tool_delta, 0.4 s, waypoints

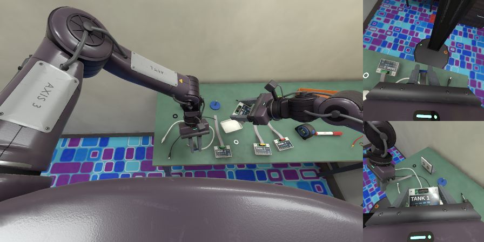R 222 493 331, -59 69 43, 55 -5 83, 74. L 59 604 209, 12 81 -57, -98 0 -20, 21. Base. Camera 1514, 0 87 49, 100 0 0

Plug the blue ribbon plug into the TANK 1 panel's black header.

R500500500500500500490 L510420358537514464479 B500500500
